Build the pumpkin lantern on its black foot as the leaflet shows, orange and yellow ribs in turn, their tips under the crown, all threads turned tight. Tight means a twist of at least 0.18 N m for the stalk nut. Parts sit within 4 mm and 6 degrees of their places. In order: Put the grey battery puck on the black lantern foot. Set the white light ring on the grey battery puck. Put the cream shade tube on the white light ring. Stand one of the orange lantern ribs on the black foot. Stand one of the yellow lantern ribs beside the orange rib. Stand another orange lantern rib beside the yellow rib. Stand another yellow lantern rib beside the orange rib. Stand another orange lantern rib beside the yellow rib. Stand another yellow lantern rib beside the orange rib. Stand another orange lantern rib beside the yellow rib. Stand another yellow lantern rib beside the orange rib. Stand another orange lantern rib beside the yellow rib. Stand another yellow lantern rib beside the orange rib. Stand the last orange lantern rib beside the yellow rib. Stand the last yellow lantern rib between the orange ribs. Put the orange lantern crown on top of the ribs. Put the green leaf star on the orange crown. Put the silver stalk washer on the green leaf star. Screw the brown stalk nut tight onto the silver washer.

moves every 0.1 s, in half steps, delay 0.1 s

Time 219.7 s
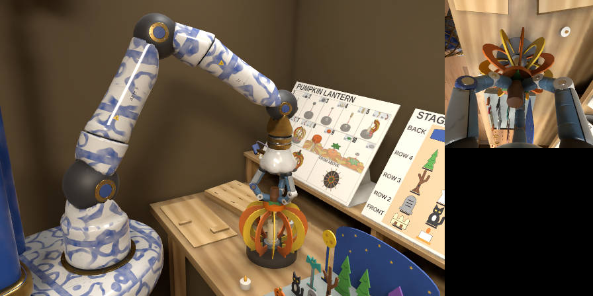C519 R533612478500600500600500505017t500479631i511507630m488510630e463510466

R500508500
R500508500500506500500
R500508500500516500500
R500508500500526500500
R500508500500530500500i481490486m515485485
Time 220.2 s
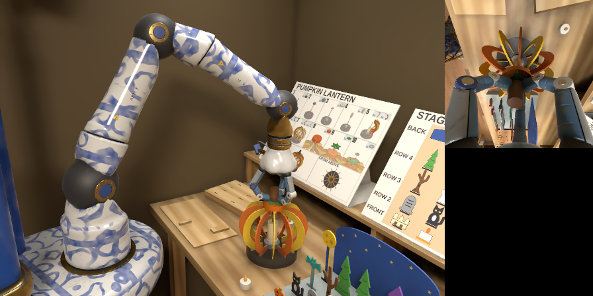C519 R533613478500600500600500497017t500479630i512506630m489510630e463511466

R499508502500526500500i482491487m514485486
hold
hold
hold
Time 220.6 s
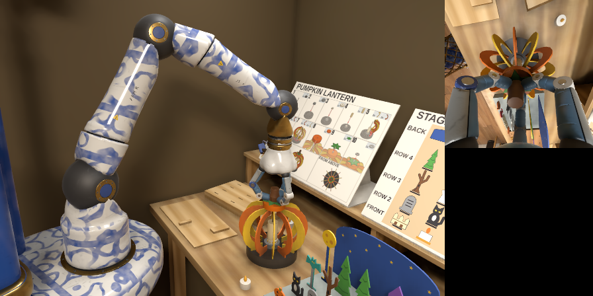C519 R533613478500600501599500484017t500479630i512506630m489510630e463511467

R500500500500496500500t500510495i488494493m510491492
R499502502500492500500t500502499i497499499m502498499
Rt500499500i500499500m500501500
R499500502t500499500i501500500m499500500
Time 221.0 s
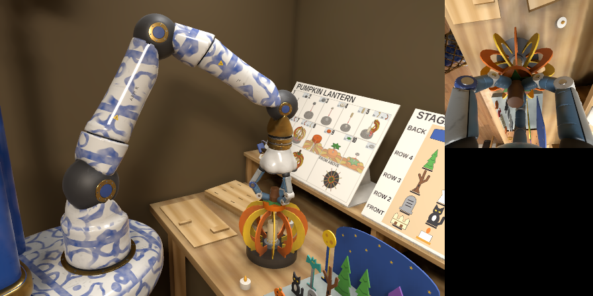C519 R533612478500600501599500488019t500478631i513506631m488511631e463511467

R499484502t500498499m499500499
R499464502t500498499i502501499m499500499
R494444498t500494501i508505500m493502500
R486430495t500498501i506504500m494500500
